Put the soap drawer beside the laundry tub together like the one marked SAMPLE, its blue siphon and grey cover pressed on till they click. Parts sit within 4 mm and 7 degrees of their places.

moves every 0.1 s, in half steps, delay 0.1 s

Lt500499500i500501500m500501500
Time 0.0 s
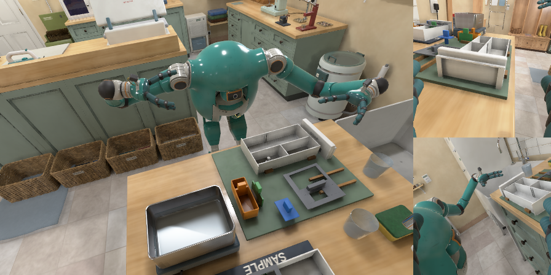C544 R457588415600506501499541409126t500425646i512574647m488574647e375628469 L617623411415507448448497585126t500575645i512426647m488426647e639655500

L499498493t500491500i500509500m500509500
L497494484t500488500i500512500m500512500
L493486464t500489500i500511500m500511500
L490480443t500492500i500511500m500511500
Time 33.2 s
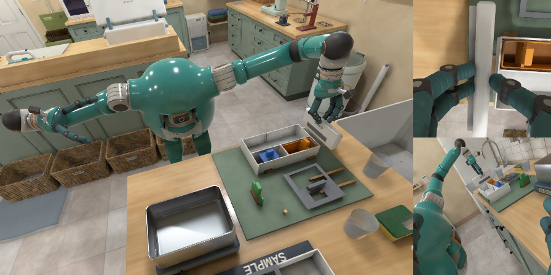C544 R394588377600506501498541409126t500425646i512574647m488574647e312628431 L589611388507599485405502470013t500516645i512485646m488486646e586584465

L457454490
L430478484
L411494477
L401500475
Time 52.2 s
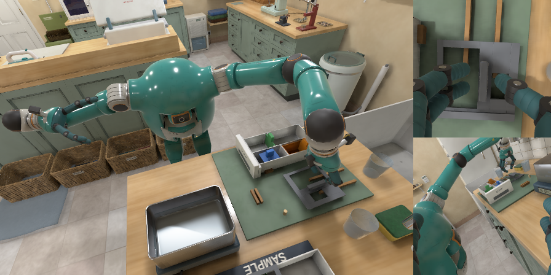C544 R394588377600506501498541409126t500425646i512574647m488574647e312628431 L574626340531594514531504405026t500523645i512479646m488479646e565575406

hold
hold
L500510500
L501520502
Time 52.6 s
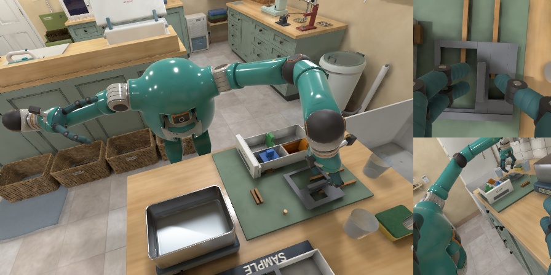C544 R394588377600506501498541409126t500425646i512574647m488574647e312628431 L574627340532594513531503405026t500523645i512479646m488479646e564576406

L503536503
L503546503t500496500i500504500m500504500
L501540502t500495500m500505500e505508503
L501528502i500505500
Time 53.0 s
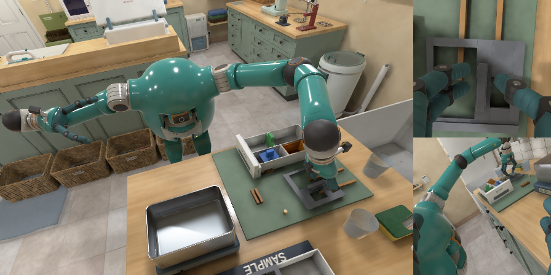C544 R394588377600506501498541409126t500425646i512574647m488574647e312628431 L575635340532594514531503405023t500521645i512480646m488480646e566578406

L500514500t500497499i500502499
Lt500489496i500508497m500508497
Lt500497499i500502499m500502499
Lt500492498i500506499m500506498
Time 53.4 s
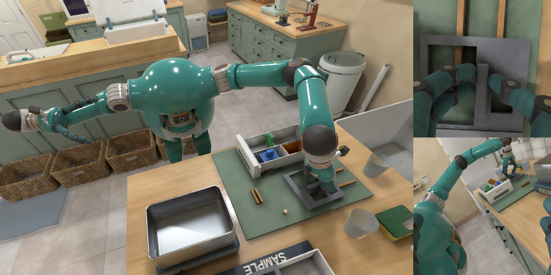C544 R394588377600506501498541409126t500425646i512574647m488574647e312628431 L575637340532594514531503405010t500513643i512486645m488486645e566579406

Lt500485493i500512496m500512495
Lt500475486i500520491m500520491
Lm500520491
Lt500476486i500521491m500521491
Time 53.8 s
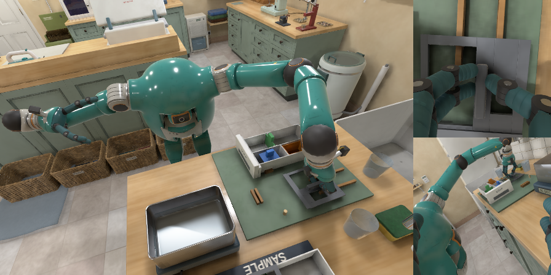C544 R394588377600506501498541409126t500425646i512574647m488574647e312628431 L575637340532594514531503405006t500511643i512488645m488488645e566579406

hold
hold
L500490500i500520490
L500478500
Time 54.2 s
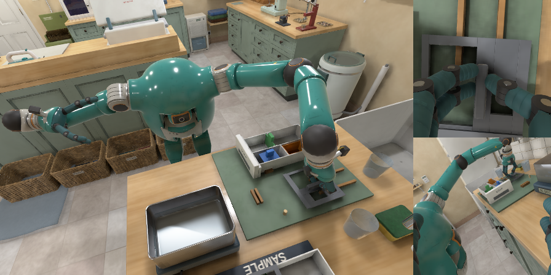C544 R394588377600506501498541409126t500425646i512574647m488574647e312628431 L575637340532594514531503405005t500511643i512488645m488488645e566579406

L500460500
L500446503500498500500
L494434508
L488432516498500501500
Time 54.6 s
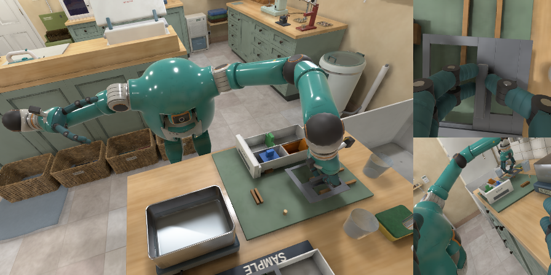C544 R394588377600506501498541409126t500425646i512574647m488574647e312628431 L575628341531594514532503405005t500511643i512488645m488488645e565576407

L480442526
L472456535500500503500
L460470545
L452482555500500503500
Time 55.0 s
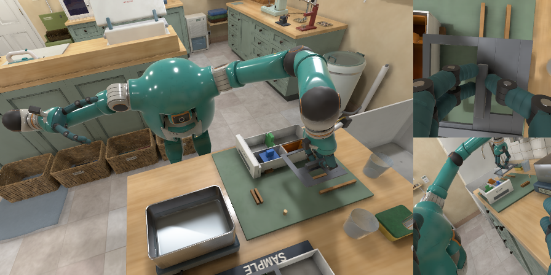C544 R394588377600506501498541409126t500425646i512574647m488574647e312628431 L570616347530595512531502405005t500511643i512488645m488488645e566571411

L445492564498500504500e522486544
L438498572500500506500
L434500576500500506500
L434502573500502506500
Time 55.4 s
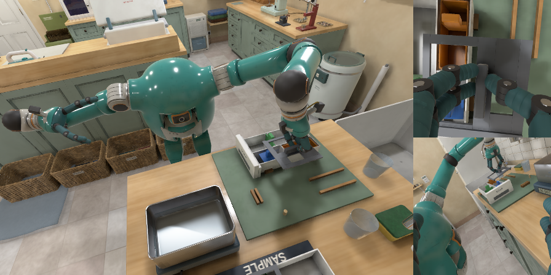C544 R394588377600506501498541409126t500425646i512574647m488574647e312628431 L557614361528595511531502405005t500511643i512488645m488488645e571569420

L445508564
L454514554501500504500
L471518533
L486518515
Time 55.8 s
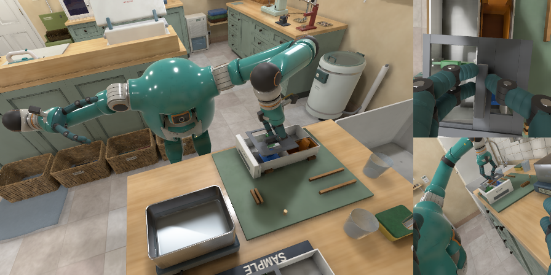C544 R394588377600506501498541409126t500425646i512574647m488574647e312628431 L546616374526596510530502405005t500511643i512488645m488488645e575569426

L495512504
hold
hold
L500502500501500502500
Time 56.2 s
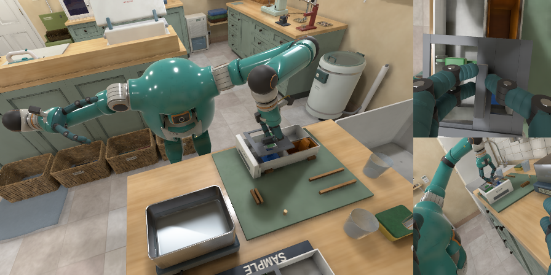C544 R394588377600506501498541409126t500425646i512574647m488574647e312628431 L545618375526596511530503405005t500511643i512488645m488488645e575569427

L499506498504498502500
L500510497508498503500
L500510497511498504500t500477487i500521489
L500510497508498503500
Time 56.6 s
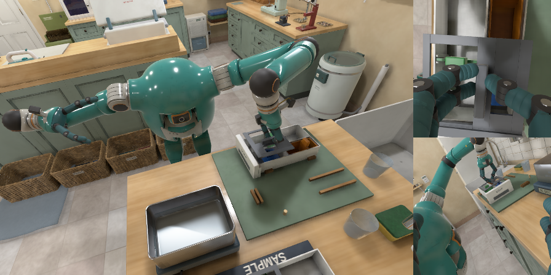C544 R394588377600506501498541409126t500425646i512574647m488574647e312628431 L545619375524596515531507405005t500511643i512488645m488488645e575570426

L499512498
L500512500
L501512502e498496501
L500510500
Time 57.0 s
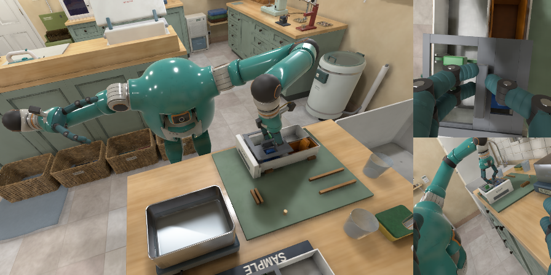C544 R394588377600506501498541409126t500425646i512574647m488574647e312628431 L545622374522596518532510406005t500511643i512488645m488488645e574570424

L500510500
L500512500
L500512500
L500510500
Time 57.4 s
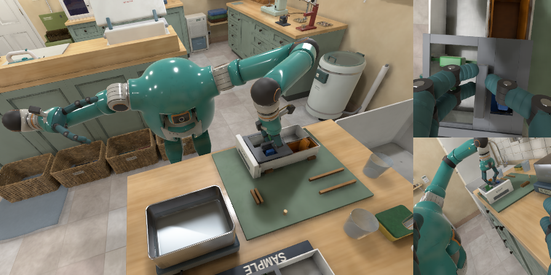C544 R394588377600506501498541409126t500425646i512574647m488574647e312628432 L545624374522596518532510406005t500511643i512488645m488488645e575570424

L500510500
L500510500
hold
L500500500
hold
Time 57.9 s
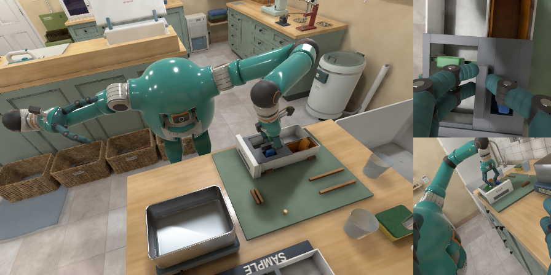C544 R394588377600506501498541409126t500425646i512574647m488574647e312627432 L545626374523596518532510406005t500511643i512489645m488488645e575571424

hold
L500500500
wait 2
L500502500
L500508500
L500512500
L500516500
L500520500
L500524500
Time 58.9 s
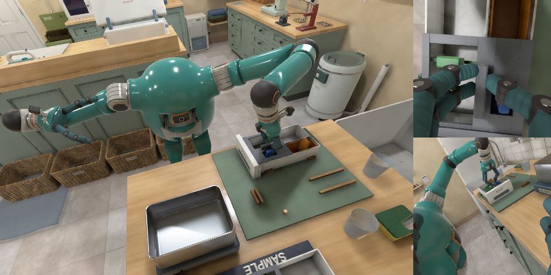C544 R394588377600506501498541409126t500425646i512574647m488574647e312627432 L545626374523596517532510406005t500511643i512489645m488488645e575571424

L500528500t500476486i500520491
L500532500
L500536500
L501540502
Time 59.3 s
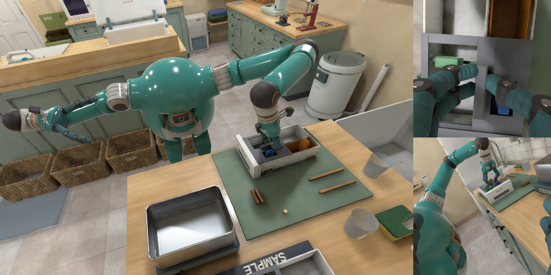C544 R394588377600506501498541409126t500425646i512574647m488574647e312627432 L545627374523596517532509406005t500510642i512488645m488488645e575571424

L502500499
hold
hold
hold
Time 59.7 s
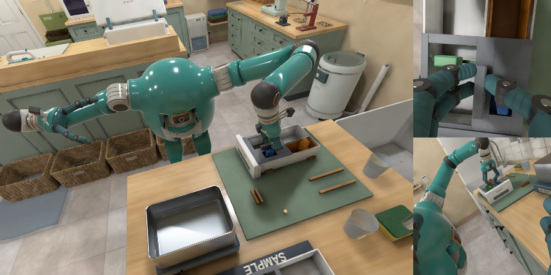C544 R394589377600506501498541409126t500425646i512574647m488574647e312628432 L545626374522596518532510406005t500510642i512487645m488487646e575572424

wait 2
L498504501t500487494i500512495m500512495
Lt500499500i500501500m500501500
L500500503t500501500i500499500m500499500
L500490503i500499500m500499500
L501476502
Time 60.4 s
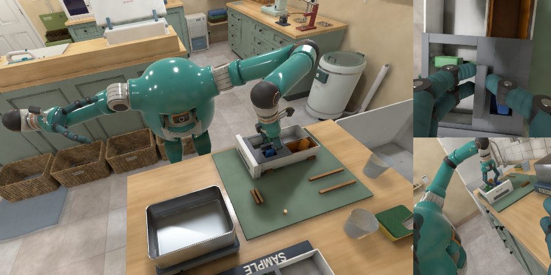C544 R394588377600506501498541409126t500425646i512574647m488574647e312627431 L545626374523596518532510406008t500512643i512486646m488486646e575571424

L500462500
L498454501493502501500t500508500i500492500m500492500
L501454504486502505500t500517502i500485500m500484500
L508456509480504507500t500517503i500485501
